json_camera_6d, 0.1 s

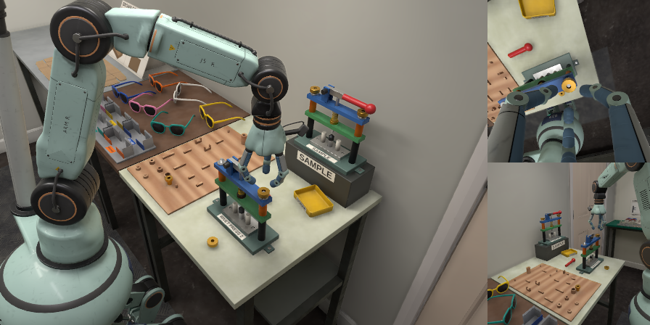R 49 33 901, -1 79 61, -21 60 -77, 40, tips 0 -28 147, 25 14 147, -25 14 147. Base. Camera 813, 0 -79 -61
{"arm": {"position": [0.049, 0.033, 0.901], "rotation": [0.977, 0.135, -0.166, -0.214, 0.599, -0.772], "gripper": 0.040, "thumb": [0.000, -0.028, 0.147], "index": [0.025, 0.014, 0.147], "middle": [-0.025, 0.014, 0.147]}, "base": [0.000, 0.000, 0.000]}

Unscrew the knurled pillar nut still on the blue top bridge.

{"arm": {"position": [0.049, 0.036, 0.903], "rotation": [0.977, 0.135, -0.165, -0.214, 0.599, -0.772], "gripper": 0.040, "thumb": [0.000, -0.028, 0.147], "index": [0.025, 0.014, 0.147], "middle": [-0.025, 0.014, 0.147]}, "base": [0.000, 0.000, 0.000]}
